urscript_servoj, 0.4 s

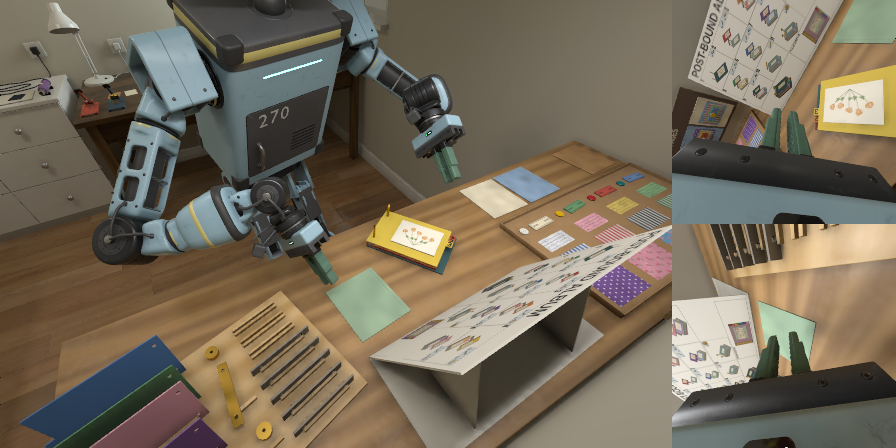R joints 48 46 -46 130 20 -80 -37, 482 -204 64, 68 9 -73, -72 -9 -68, 15. L joints 62 40 -44 128 -151 72 -29, 531 126 183, 76 -36 -54, -62 -13 -78, 10. Torso joints 456. Base. Camera 803 -449 600, -55 47 -69, 67 74 -3
servoj([0.8376, 0.8003, -0.8056, 2.2693, 0.3412, -1.4013, -0.6504]) # right
rq_move(219) # right
servoj([1.0792, 0.6935, -0.7760, 2.2340, -2.6308, 1.2569, -0.5053]) # left
rq_move(231) # left
set_torso([0.456])
set_base([0.000, 0.000, 0.0000])

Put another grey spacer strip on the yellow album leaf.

servoj([1.0939, 0.8569, -0.7048, 1.9177, 0.9215, -1.6858, -0.8945]) # right
servoj([1.0795, 0.6934, -0.7759, 2.2334, -2.6297, 1.2572, -0.5056]) # left
